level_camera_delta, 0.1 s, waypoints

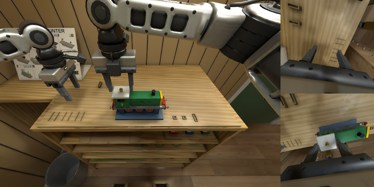R -66 238 267, 1 100 0, 100 -1 1, 60. L -276 294 307, 0 100 0, 1 0 -100, 65. Base. Head 0 45. Camera 394, 0 71 71, 100 0 0

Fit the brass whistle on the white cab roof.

R505484500500502500500 L501500500500500500500 B500500500 E501500
